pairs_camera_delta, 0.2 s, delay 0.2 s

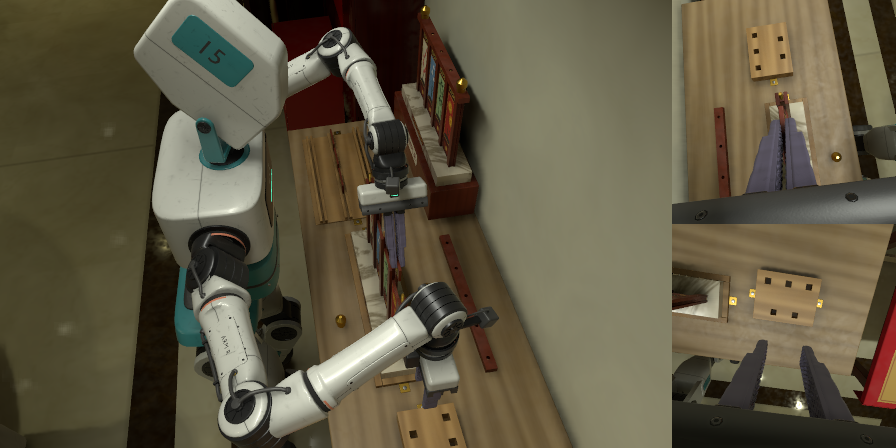R 157 286 974, 5 65 76, 15 75 -65, 40. L 125 74 1149, 11 91 40, -99 15 -6, 5. Base. Camera 2029, -6 -65 -76

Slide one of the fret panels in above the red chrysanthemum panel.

R: position x=+0 y=+0 z=+0 rotation rx=+0.2 ry=-0.1 rz=+0.0 | L: position x=+4 y=+18 z=-1 rotation rx=-0.4 ry=+0.2 rz=-0.3 grip=-5 | base forward=+0 left=+0 turn_left=+0.0
